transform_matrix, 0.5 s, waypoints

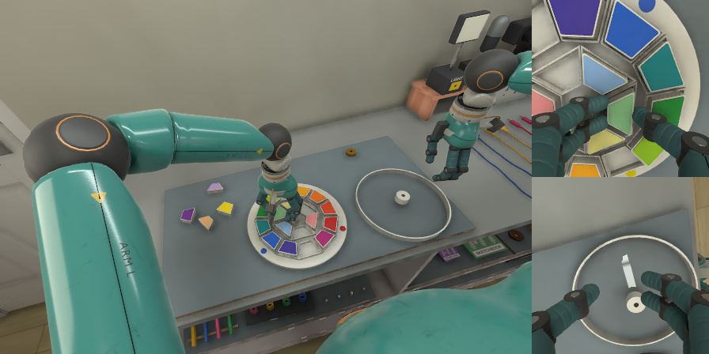R 385 -378 119, 0 0 -100, -94 34 0, 42, tips 0 -30 146, 12 29 147, -12 29 147. L 470 0 47, 0 -1 -100, 61 79 -1, 22, tips 0 20 145, 12 -19 146, -12 -19 146. Base. Camera 117 127 591, 65 -19 -73, -37 -93 -9
right matrix: -0.340 -0.940 -0.005 0.385 -0.940 0.340 0.000 -0.378 0.001 0.005 -1.000 0.119; gripper: 0.042; thumb: 0.000 -0.030 0.146; index: 0.012 0.029 0.147; middle: -0.012 0.029 0.147
left matrix: -0.792 0.610 -0.004 0.470 0.610 0.792 -0.013 0.000 -0.005 -0.013 -1.000 0.047; gripper: 0.022; thumb: 0.000 0.020 0.145; index: 0.012 -0.019 0.146; middle: -0.012 -0.019 0.146
base: 0.000 0.000 0.000

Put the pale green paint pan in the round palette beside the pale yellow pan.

right matrix: -0.342 -0.940 -0.005 0.385 -0.940 0.342 0.000 -0.378 0.002 0.005 -1.000 0.119; index: 0.012 0.028 0.147
left matrix: -0.792 0.610 -0.004 0.471 0.610 0.792 -0.010 0.001 -0.003 -0.010 -1.000 0.050; gripper: 0.026; thumb: 0.000 0.021 0.145; index: 0.012 -0.021 0.146; middle: -0.012 -0.021 0.146
